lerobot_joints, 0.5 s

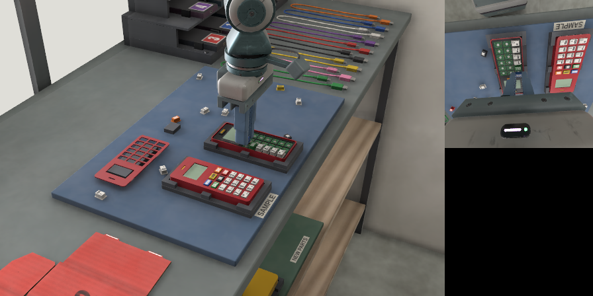R joints 8 36 23 104 -19 44 30, 561 87 53, 0 0 -100, 8 100 0, 12. Torso joints 482. Camera 302 816 556, 31 -76 -57, -92 -38 0
{"j1.pos": 7.8, "j2.pos": 35.8, "j3.pos": 23.4, "j4.pos": 103.6, "j5.pos": -19.1, "j6.pos": 44.4, "j7.pos": 29.8, "grip.pos": 11, "t1.pos": 482.2}

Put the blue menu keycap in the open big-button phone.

{"j1.pos": 7.7, "j2.pos": 36.2, "j3.pos": 23.1, "j4.pos": 103.9, "j5.pos": -19.4, "j6.pos": 43.6, "j7.pos": 29.8, "grip.pos": 7, "t1.pos": 482.3}
